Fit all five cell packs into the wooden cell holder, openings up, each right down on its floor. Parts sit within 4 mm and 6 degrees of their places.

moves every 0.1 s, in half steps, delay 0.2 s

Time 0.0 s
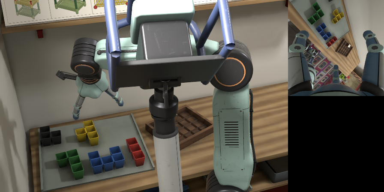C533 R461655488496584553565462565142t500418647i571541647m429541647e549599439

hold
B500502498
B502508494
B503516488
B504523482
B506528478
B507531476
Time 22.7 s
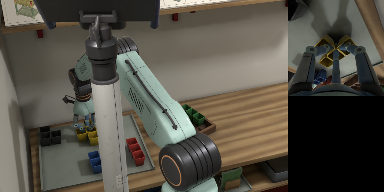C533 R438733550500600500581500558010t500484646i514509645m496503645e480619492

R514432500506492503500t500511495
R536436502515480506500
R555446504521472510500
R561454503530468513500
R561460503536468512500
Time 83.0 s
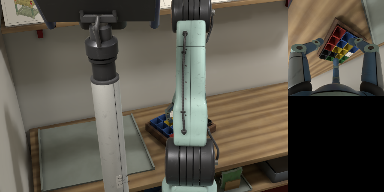C533 R532710535497598517438484577073t500455647i539522646m462522646e528579471

R452470467508500499500
R465478474506500499500
R476486483504500500500
R485492490502500502500
R494496497
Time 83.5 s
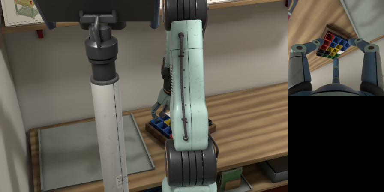C533 R520702526498597526438479576073t500455647i539522646m462522646e523572458

R498498500500500500500
hold
hold
hold
hold
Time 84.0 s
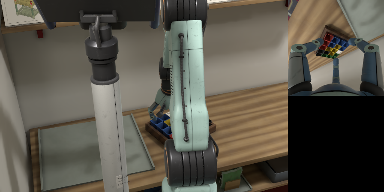C533 R519702526498597526438478576073t500455647i539522646m462522646e523572457

hold
hold
hold
hold
hold
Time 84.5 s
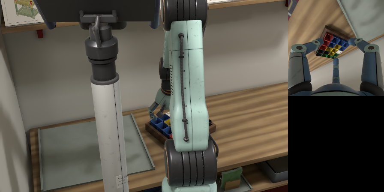C533 R519702526498597526438478576073t500455647i539522646m462522646e523572457

hold
hold
hold
hold
hold
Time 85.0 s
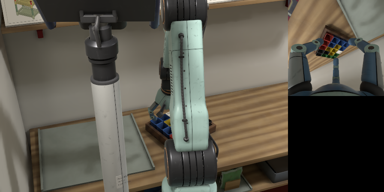C533 R519702526498597526438478576073t500455647i539522646m462522646e523572457

done
